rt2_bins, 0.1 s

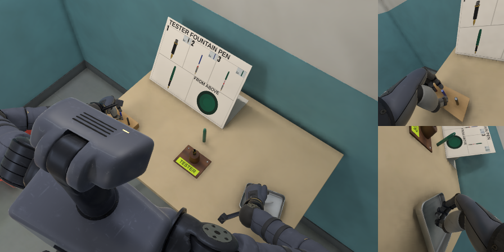R 433 -285 26, 23 -38 -89, 86 51 1, 1, tips 15 38 125, 24 55 125, 6 53 125, -10 43 56, -22 41 51. L 510 353 74, 21 -27 -94, -79 -61 0, 10, tips 15 -29 124, 15 -65 125, 6 -43 74, -10 -40 66, -22 -39 59. Base. Camera -85 -262 1274, 47 24 -85, 45 -89 0

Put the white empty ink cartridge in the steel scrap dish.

0 128 128 128 128 128 128 255 127 125 130 128 130 129 128 129 129 128 128 127 128 128 128 128 128 128 128 128 128 241 128 128 128 128 129 128 128 128 128 128 128 128 128 128 128 128 128 128
